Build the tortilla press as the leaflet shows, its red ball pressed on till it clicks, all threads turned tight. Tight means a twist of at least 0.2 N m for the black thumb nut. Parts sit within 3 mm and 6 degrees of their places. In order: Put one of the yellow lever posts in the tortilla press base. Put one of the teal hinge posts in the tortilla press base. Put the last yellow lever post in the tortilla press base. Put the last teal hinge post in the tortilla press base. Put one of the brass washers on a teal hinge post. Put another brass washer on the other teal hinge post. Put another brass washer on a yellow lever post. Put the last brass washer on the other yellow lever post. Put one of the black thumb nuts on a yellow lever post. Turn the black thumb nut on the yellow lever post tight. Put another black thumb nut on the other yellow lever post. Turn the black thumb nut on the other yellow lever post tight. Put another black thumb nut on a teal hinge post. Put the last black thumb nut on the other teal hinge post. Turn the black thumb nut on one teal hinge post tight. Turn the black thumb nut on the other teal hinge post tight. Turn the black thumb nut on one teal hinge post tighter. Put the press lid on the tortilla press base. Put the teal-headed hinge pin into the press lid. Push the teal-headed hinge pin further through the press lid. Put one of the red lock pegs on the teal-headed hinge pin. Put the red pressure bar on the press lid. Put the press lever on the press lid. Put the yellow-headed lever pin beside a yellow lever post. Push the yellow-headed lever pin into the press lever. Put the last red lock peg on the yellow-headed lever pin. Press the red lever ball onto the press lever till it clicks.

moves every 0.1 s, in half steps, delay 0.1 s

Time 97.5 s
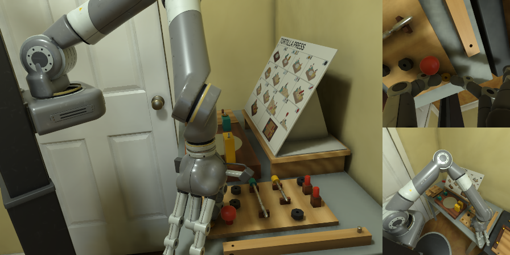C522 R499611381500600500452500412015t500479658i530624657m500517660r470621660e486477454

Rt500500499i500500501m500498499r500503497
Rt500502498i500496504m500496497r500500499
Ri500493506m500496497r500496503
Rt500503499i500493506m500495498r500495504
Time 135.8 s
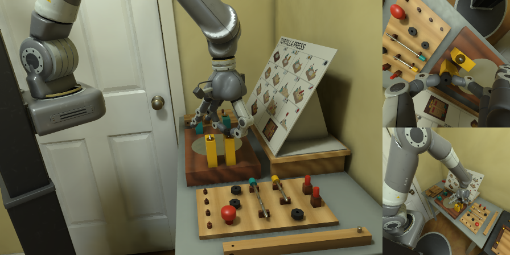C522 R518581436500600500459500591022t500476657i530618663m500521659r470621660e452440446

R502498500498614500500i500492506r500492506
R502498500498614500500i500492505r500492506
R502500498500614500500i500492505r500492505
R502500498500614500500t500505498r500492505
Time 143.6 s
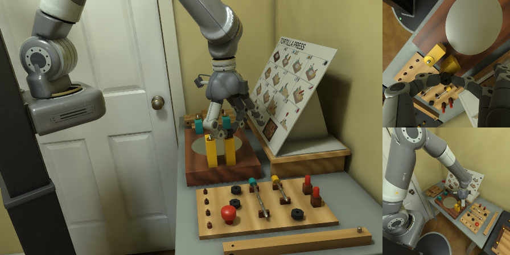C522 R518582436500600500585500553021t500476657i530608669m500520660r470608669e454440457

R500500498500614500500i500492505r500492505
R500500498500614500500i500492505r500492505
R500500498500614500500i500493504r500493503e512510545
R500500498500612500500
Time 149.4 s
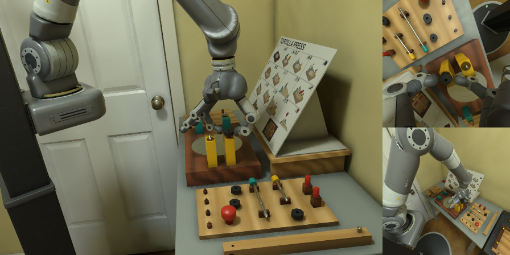C522 R518581435500600500413500549033t500470657i530625657m500527660r470623659e450440440

R500502500t500505500m500495500
hold
R500502500500502500500t500503500m500495500
R500500500500518500500t500503500m500495500
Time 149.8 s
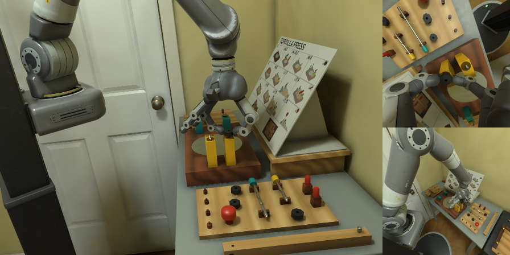C522 R518582435500600500413500550024t500475658i530625657m500522660r470622660e451440440

R500500500500538500500t500498500m500499500
R500500500500570500500t500499500i500499501m500498499r500502498
R502500502500600500500t500501498i500494505m500496497r500499501
R502500502500612500500t500503498i500493506m500493496r500495504
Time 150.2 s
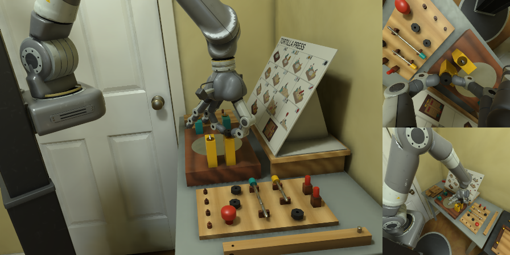C522 R518582435500600500440500580024t500474658i530624657m500521660r470621660e451440442

R502500500500614500500i500492506r500492506
R502498500500614500500t500504499i500492506m500492498r500491507
R502498498500614500500i500492506m500493498r500492506
R502500498500614502500i500492505r500492505
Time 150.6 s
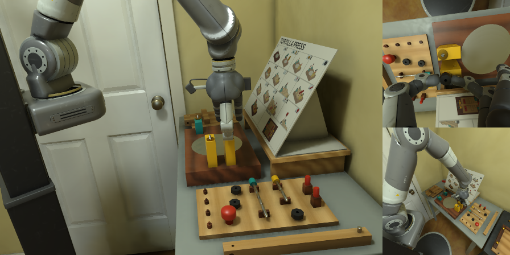C522 R518582436500600500534500594021t500475657i530613666m500520660r470612667e453439451

R502500498500614502500t500505499i500492505m500492497r500496503
R502500498498614500500i500492505r500497502e510504543
R500500498498612500500i500492505r500496502
R500500498500612500500t500504498i500492505r500499501
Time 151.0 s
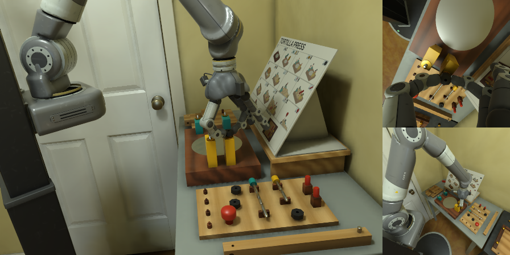C522 R518582436500600500594500534021t500476658i530604672m500520660r470606671e455440460

R500500498500614500500i500493504r500499501
R500500498500614500500r500497501
R500502498500614500500i500498501r500499500
R500500498500612500500i500499500r500502499
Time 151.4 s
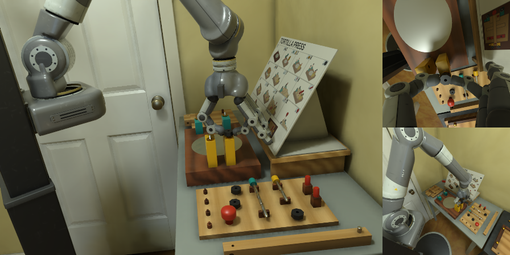C522 R518582435500600500591500458021t500475658i530598675m500520660r470603673e457442466

R498500498500612500500
R498500498500614500500
R498500500500614500500t500505498i500498501e513522555
R498500500500612500500
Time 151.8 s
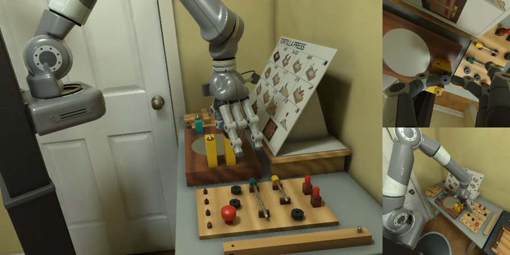C522 R518582435500600500515500401021t500475658i530597675m500519660r470606672e459446479

R498500500498612500500
R498500500498614500500
R500502500500614500500
R500502500500612500500
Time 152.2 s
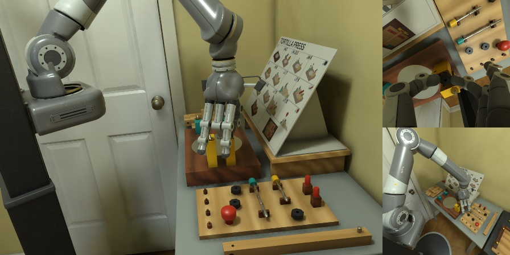C522 R518582435500600500434500425021t500475658i530595676m500519660r470606672e462453491

R500500500500612500500
R500500502500614500500
R500500502500606500500
R500500500500564500500
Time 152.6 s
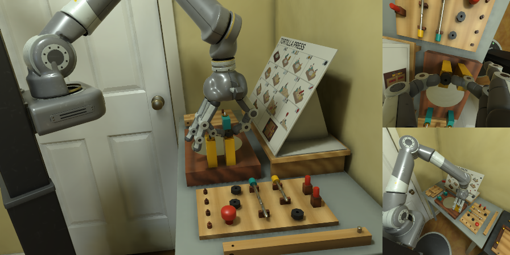C522 R518582435500600500400500501021t500476658i530595676m500520660r470606672e465463503

R500502500500520500500
hold
hold
R502500500t500503498m500494497
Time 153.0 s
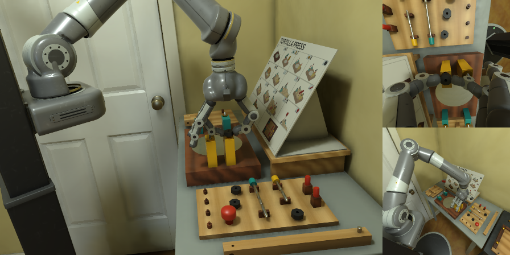C522 R518582435500600500400500510021t500476658i530595676m500520660r470606672e466464504

R500498500t500501499m500498499r500501500
R500498500t500499500m500501500
R500496500500492500500t500498500m500502500
R500496500500452500500t500496500m500503500r500500501
R500498498500408500500t500495500m500504499r500498502
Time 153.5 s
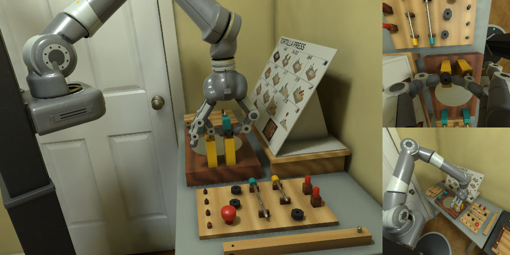C522 R518581436500600500400500502024t500474658i530595676m500522661r470606671e465462502

R500498498500390502500t500496500i500514492m500505500r500508494
R500498498500388500500t500498500i500520488m500504500r500512491
R502500500500386500500i500521487r500511493
R500500500500386500500i500516489r500512491
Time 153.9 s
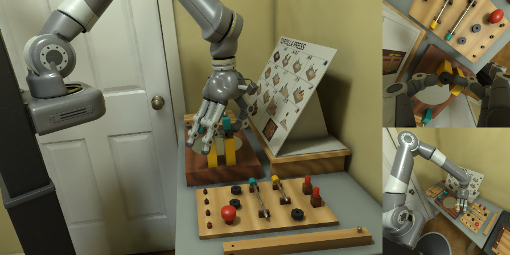C522 R518581435500600500431500427033t500470657i530609669m500527660r470613666e462452490

R500498500500388500500i500511491r500509493
R500498500500388500500i500507494
R502500500502388500500r500504496
R502500500502388500500i500503498
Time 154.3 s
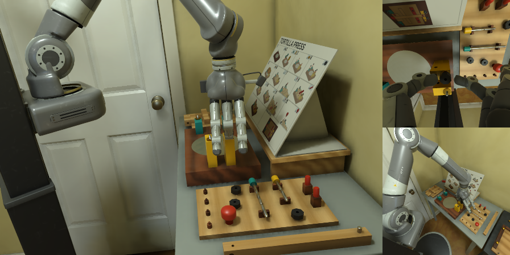C522 R518581435500600499502499400034t500470657i530622659m500527660r470622659e459447481

R500500500500388500500
R498500502500386500500r500501499
R500498502500386500500
R502498500500388502500
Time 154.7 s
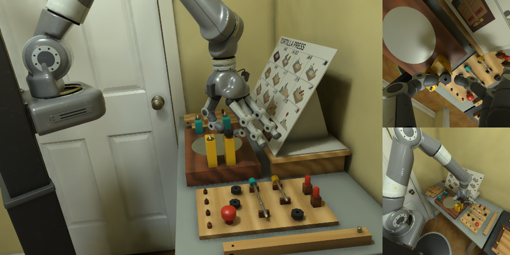C522 R518581435500600500585500447034t500470658i530625657m500527660r470624657e456442468

R500500500500388502500
R500500502502388500500
R498500500502388500500
R498500500500388500500
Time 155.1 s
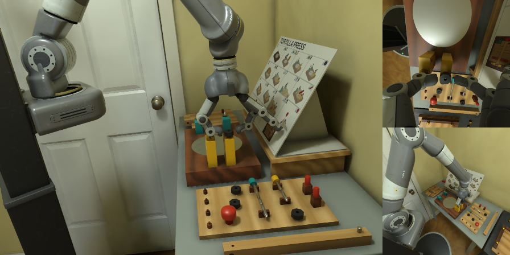C522 R518581436500600500595500530034t500470658i530625657m500527660r470624657e455440459

R500500500500388500500
R500500500500388500500
R498500500502388500500
R498500500502388500500
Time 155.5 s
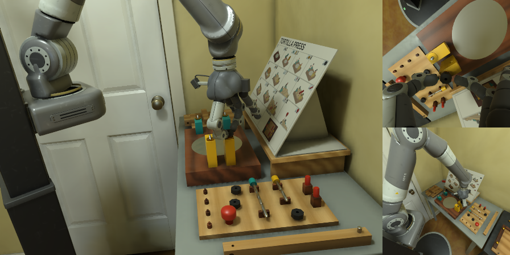C522 R518581436500600500538500593034t500470658i530625657m500527660r470624657e453439451

R500500500500386500500
R500500500500394500500
R500500500500436500500
R500500500500480500500
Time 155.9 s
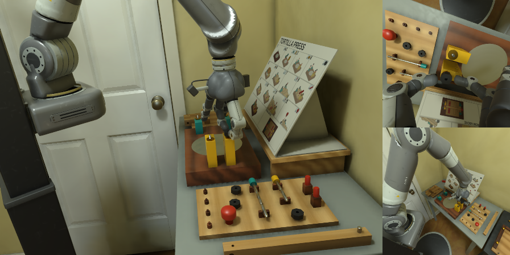C522 R518581435500600500459500591034t500470658i530625657m500527660r470624657e451439444

hold
hold
hold
Rt500504500m500496500
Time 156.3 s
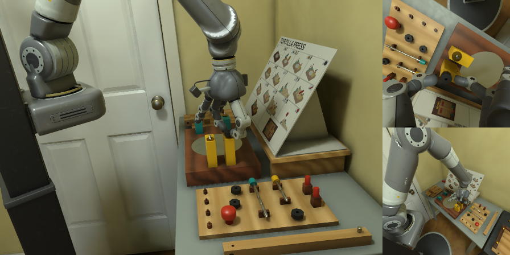C522 R518581436500600500456500590034t500470658i530625657m500527660r470624657e451439444

R498502500t500505500m500495500
Rm500495500
R500502500500504500500t500504501m500495500
R500500502500518500500t500499501m500495500
